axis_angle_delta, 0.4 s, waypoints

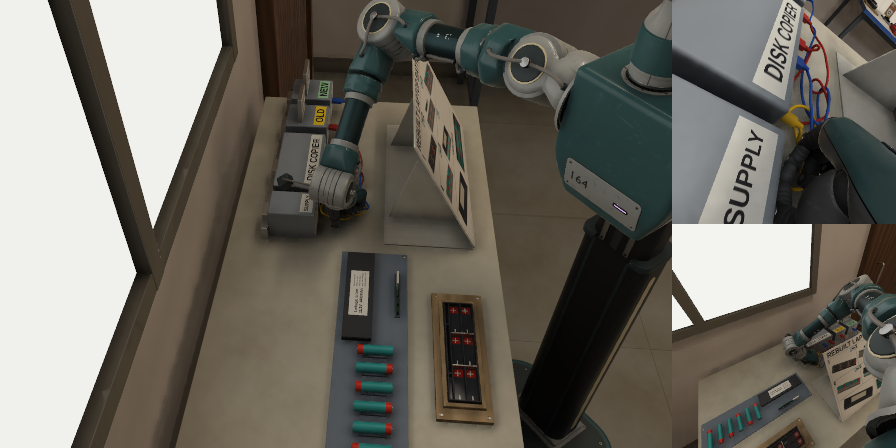R 252 -452 -3, -1 0 -100, -76 -65 0, 0, tips 18 40 108, 19 53 109, 6 44 74, -10 40 66, -21 39 60. Base. Camera 826 384 1012, -39 -58 -71, -83 56 1

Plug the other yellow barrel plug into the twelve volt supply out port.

position: 0.0 0.1 -0.1; rotation: 0.76 0.37 0.53 0.2; thumb: 0.1 0.8 -0.5; index: 0.2 -0.9 -0.5; middle: 0.0 0.0 -0.5; ring: 0.0 0.0 -0.5; little: 0.1 0.1 -0.5
base: 0.0 0.0 0.0
